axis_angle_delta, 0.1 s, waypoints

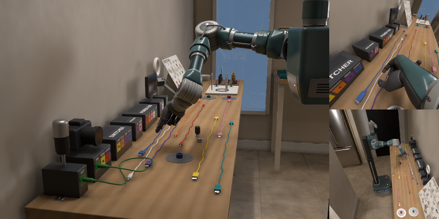R 554 -136 83, 53 5 -85, 8 -100 0, 12, tips 15 27 125, 15 66 125, 7 43 74, -10 40 66, -22 39 60. Base. Camera 345 1136 454, 14 -96 -23, -99 -14 -2

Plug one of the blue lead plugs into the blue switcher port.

position: 1.1 0.9 0.0; rotation: -0.02 0.01 1.00 23.3; gripper: 1.3; thumb: 0.0 0.0 -0.1; index: 0.0 0.0 0.0; middle: -0.1 0.0 -0.1; ring: 0.0 0.0 0.0; little: 0.0 0.0 0.0
base: 0.0 0.0 0.0
